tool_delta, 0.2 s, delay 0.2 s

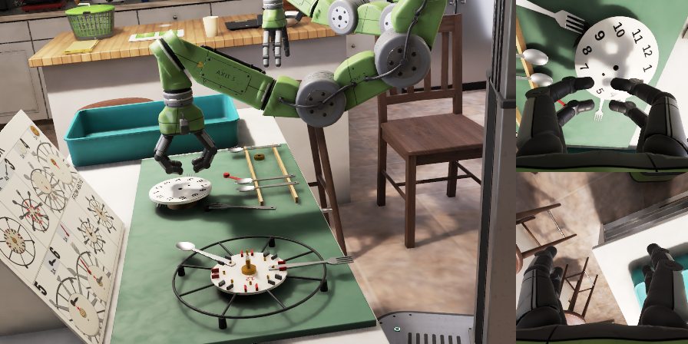R 29 378 1897, 0 100 0, -23 0 -97, 126, tips 18 -74 147, 18 74 147, -18 74 147, -18 -74 147. L -188 470 1218, 0 100 0, -98 0 -19, 20, tips 18 18 130, 18 -18 131, -18 -18 130, -18 18 130. Base. Camera 1362, -3 37 93, 100 8 0

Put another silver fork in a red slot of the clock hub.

R500500500500500500500i500500500m500500500r500500500 L435501519500500517499t500500500i500500500m500500500r500500500 B500500500
